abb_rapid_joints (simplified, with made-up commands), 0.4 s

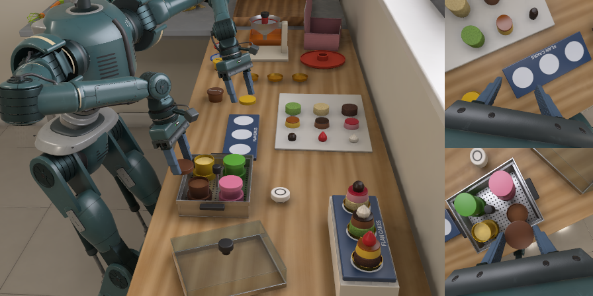R joints 112 56 -113 123 -95 72 63, 428 -211 116, 25 3 -97, 8 -100 -1, 57. L joints 114 72 -120 133 -103 65 45, 389 250 91, 31 -11 -94, -33 -95 1, 69. Torso joints 380. Base. Camera 1038 -1208 838, -38 77 -51, 90 43 -4
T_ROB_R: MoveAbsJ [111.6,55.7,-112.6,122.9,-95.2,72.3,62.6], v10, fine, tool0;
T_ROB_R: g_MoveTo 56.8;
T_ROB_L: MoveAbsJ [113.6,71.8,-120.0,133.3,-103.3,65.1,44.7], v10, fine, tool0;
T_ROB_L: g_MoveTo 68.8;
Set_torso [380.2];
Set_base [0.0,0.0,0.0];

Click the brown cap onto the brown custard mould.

T_ROB_R: MoveAbsJ [111.6,55.7,-112.6,123.0,-95.2,72.4,62.7], v10, fine, tool0;
T_ROB_R: g_MoveTo 47.1;
T_ROB_L: MoveAbsJ [115.1,93.4,-119.5,132.7,-102.3,75.4,35.0], v300, fine, tool0;
